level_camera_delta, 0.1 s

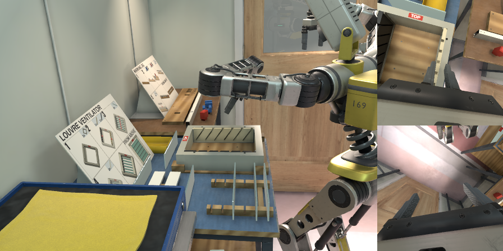R 564 263 1634, 0 100 0, -82 0 -58, 110. L 134 458 1347, -49 87 8, 15 0 99, 22. Base. Camera 609, -2 36 93, 100 6 0

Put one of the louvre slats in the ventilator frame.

R500500500 L500496500500500500500 B500500500
